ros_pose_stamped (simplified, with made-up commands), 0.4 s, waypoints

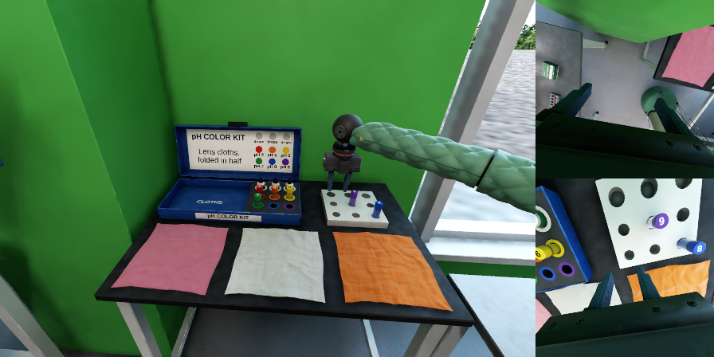R 894 -173 941, 1 0 -100, 0 -100 0, 41. L 581 679 1160, 0 0 -100, 0 -100 0, 110. Base. Camera 152 11 1393, 86 6 -50, 8 -100 0
right_pose: {position: {x: 0.8941, y: -0.1731, z: 0.9414}, orientation: {x: -1.000, y: -0.001, z: -0.003, w: 0.002}}
right_gripper: {position: 0.0405}
left_pose: {position: {x: 0.5811, y: 0.6788, z: 1.1595}, orientation: {x: 1.000, y: 0.000, z: -0.001, w: 0.000}}
left_gripper: {position: 0.1100}
base: {forward: 0.0000, left: 0.0000, turn_left: 0.000}

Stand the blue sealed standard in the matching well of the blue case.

right_pose: {position: {x: 0.8918, y: -0.3042, z: 0.9324}, orientation: {x: -1.000, y: -0.001, z: -0.002, w: 0.001}}
left_pose: {position: {x: 0.5811, y: 0.6786, z: 1.1597}, orientation: {x: 1.000, y: 0.000, z: -0.001, w: 0.000}}
